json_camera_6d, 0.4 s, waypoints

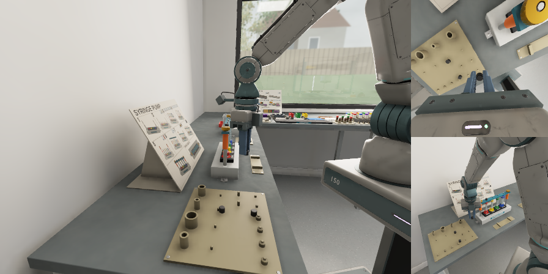R 117 37 589, 1 97 26, 55 -22 80, 15. Camera 338, -1 -96 -26
{"arm": {"position": [0.117, 0.037, 0.589], "rotation": [-0.832, -0.135, 0.538, 0.555, -0.222, 0.802], "gripper": 0.015}}

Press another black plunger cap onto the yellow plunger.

{"arm": {"position": [0.101, -0.073, 0.673], "rotation": [-0.926, -0.083, 0.368, 0.377, -0.249, 0.892], "gripper": 0.000}}
